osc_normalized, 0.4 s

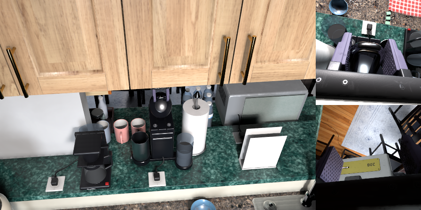R 297 -92 403, 0 0 -100, 0 -100 0, 94. L 568 626 380, 52 59 -62, 75 -66 0, 50. Base. Camera 1352 1397 1294, -53 -54 -66, -70 71 -2

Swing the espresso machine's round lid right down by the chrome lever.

[0.000, 0.000, 0.000, 0.000, 0.000, 0.000, -1.00, -0.240, -0.274, -0.130, 0.289, -0.243, 0.004, 0.00, 0.000, 0.000, 0.000]
